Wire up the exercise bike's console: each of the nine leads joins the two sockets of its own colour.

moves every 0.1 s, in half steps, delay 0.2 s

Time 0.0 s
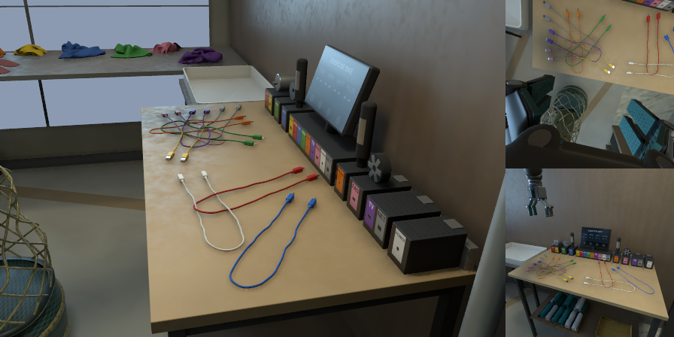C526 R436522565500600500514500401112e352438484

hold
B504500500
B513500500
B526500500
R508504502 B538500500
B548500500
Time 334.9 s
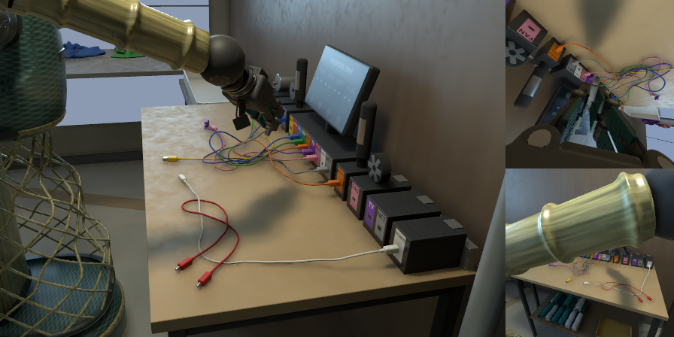C526 R512583485543565563418500557012e382499411

hold
R499504502490490506500e517486513
R501514496480480511500
R505526489474474514500
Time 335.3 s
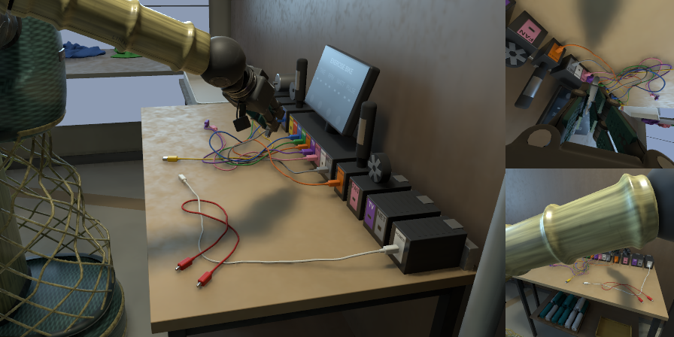C526 R512583485543565563417500556012e384498412

R506536483474474514500
R509542480474476514500e563474545
R510548476472476511500e563482545
R511556472471474509500
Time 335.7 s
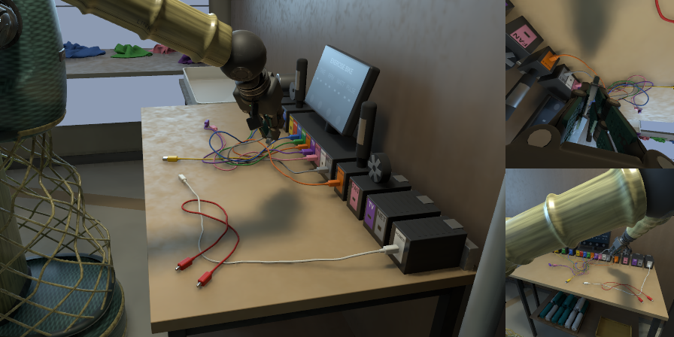C526 R513589482524579556408500540012e396491421

R512558470471474507500
R512558470471474507500
R512558470470476505500e560494549
R514556471470476503500e556498548
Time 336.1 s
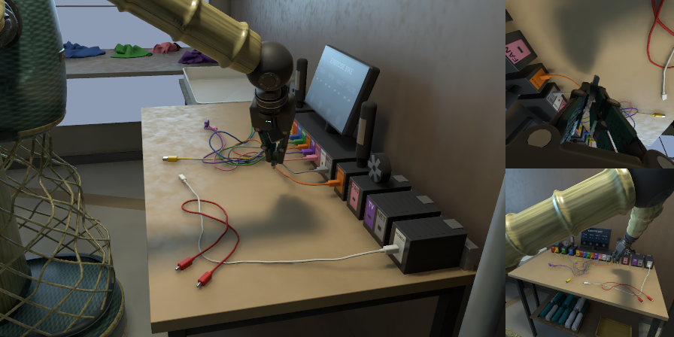C526 R515601475509591541402500522012e410489432

R513552472470474503500e553496549
R510544476471474501500e549490552
R507536481469476498500e542486552
R504526486469476498500
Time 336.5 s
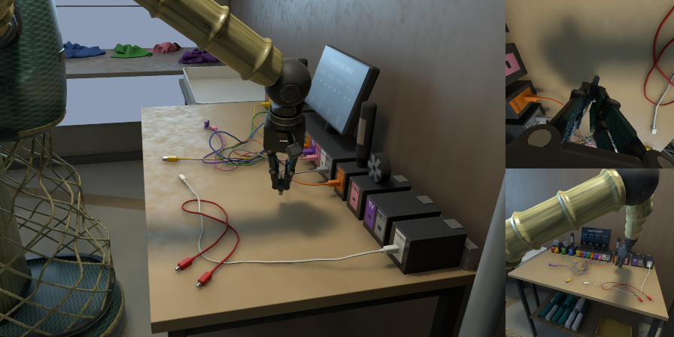C526 R519614468500598519400500500012e422489442

R504514493472476497500
R501514496482480497500
R500518500494486498500
R498524499500488500500
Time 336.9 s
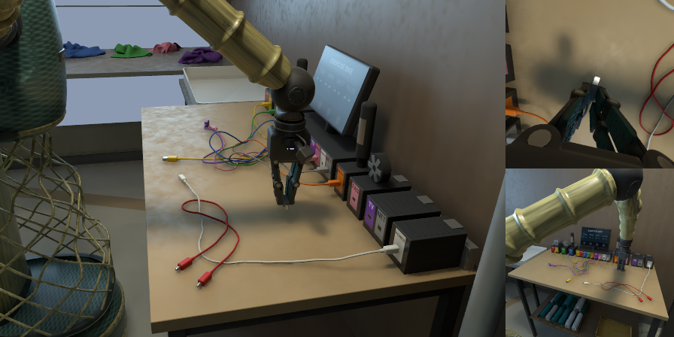C526 R520619466500600501401500484012e428485452

R500526500500486500500
R499522502500490500500
R499514502501496498522
hold
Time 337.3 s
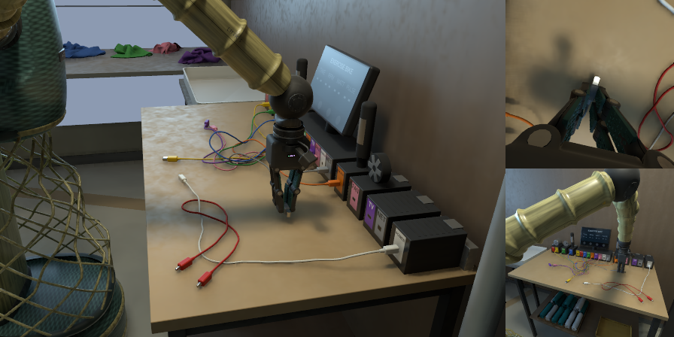C526 R519624465499600500403499475012e430489452

hold
R499500502
R499496502500500500511
R499480502e493492496
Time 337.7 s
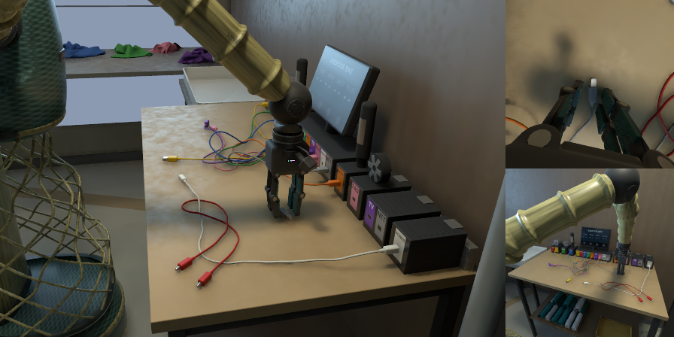C526 R519626465500600500403500474034e430489451

R499462502500500500512e485482494
R498454501e483478495
R498456501e484478498
R499472502e490488497
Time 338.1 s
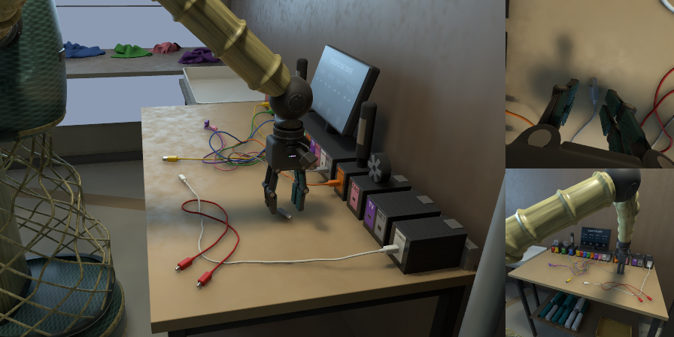C526 R519620466500600500403500474057e428486450

Re498498499
hold
hold
hold
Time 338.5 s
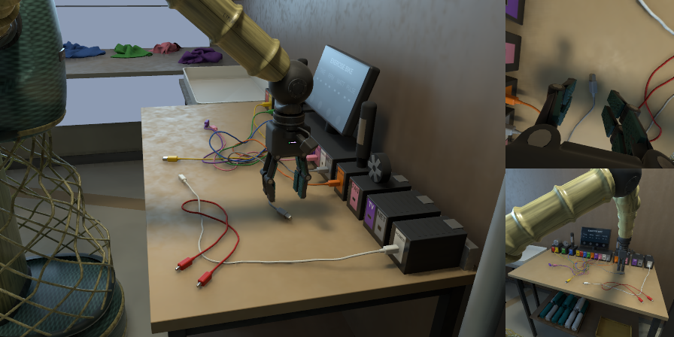C526 R519616466500600500403500474056e426484450

hold
hold
R501500498
hold
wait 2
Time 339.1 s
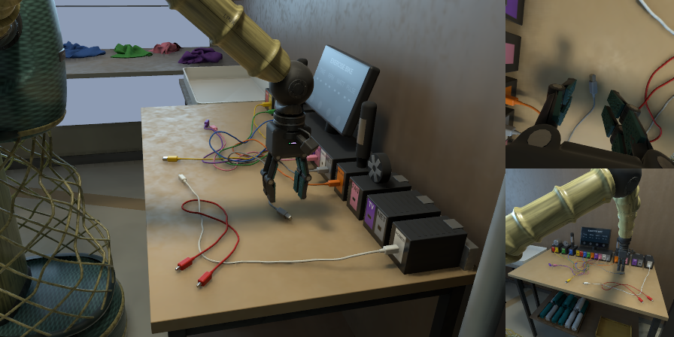C526 R520616465500600500403500474056e426484450

R496502501500488500472
R494506500500474500500
R487514501500458500500e493516480
R485524502498450499486e494524476
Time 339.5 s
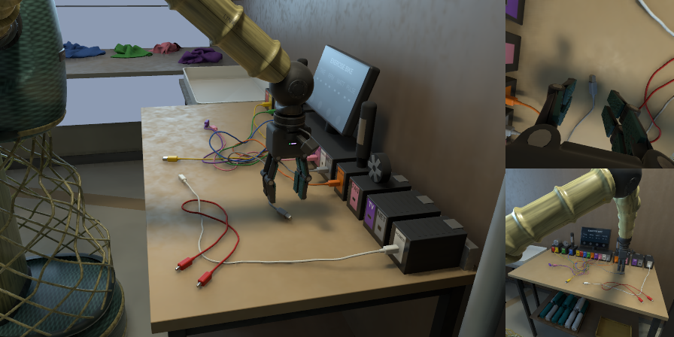C526 R519617465500600500405500468050e426485449

R489534503498462499500
R495540503500482500500
R498534501500494500500
R500522500500498500473
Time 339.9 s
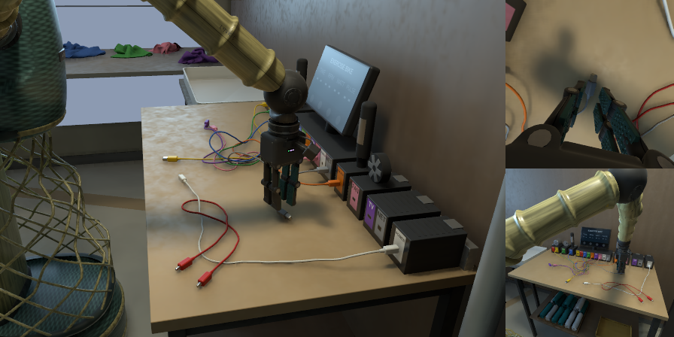C526 R517623466500600500419500442027e426490446

hold
R499500502
hold
hold
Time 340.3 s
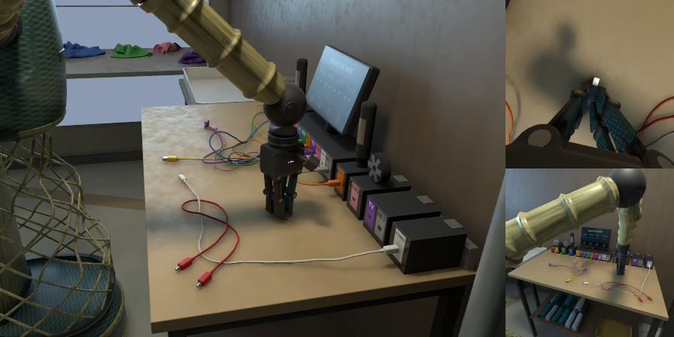C526 R517627465500600500420500441012e427492446

hold
R498486501500508500500
R497472503502518501500
R496456507503526503500e486478498
R496452509503532503500e484476498
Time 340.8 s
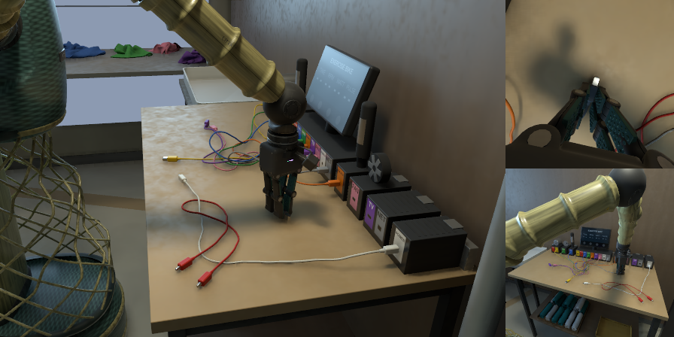C526 R517624466500600501416500446012e426490446

R495452511505534503500
R493458513509534504500
R494460515512534503500
R494464517514534504500
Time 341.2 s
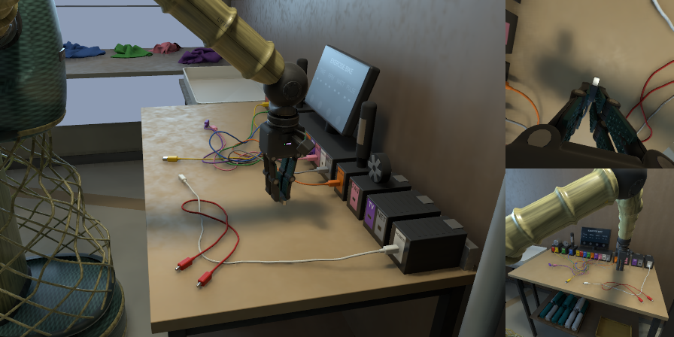C526 R515614468498600505405500468012e423484446

R493466519515532504500
R493470521518530503500e474502473
R493470521520528501500
R491472520522528502500
